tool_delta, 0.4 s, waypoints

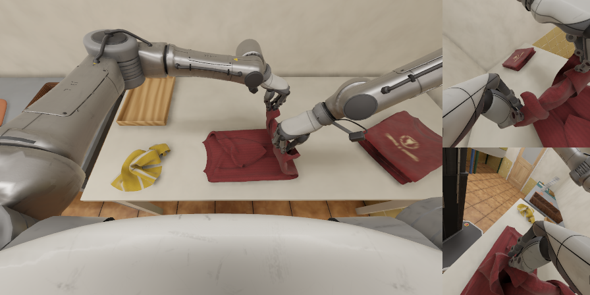R 214 471 263, 4 100 -2, -100 3 -4, 0, tips 17 40 136, 26 54 136, 6 56 136, -11 52 131. L 208 473 450, 8 100 0, -100 8 -3, 1, tips 16 -38 135, 24 -54 136, 6 -55 137, -11 -52 132. Base. Head 0 60. Camera 675, 0 87 49, 100 0 0

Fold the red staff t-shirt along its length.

R500500500500500500500t503525490i495486494m500492496r500500500 L500500500499500500499t503476491i498513494m500508496r500500500 B497553500 E500500
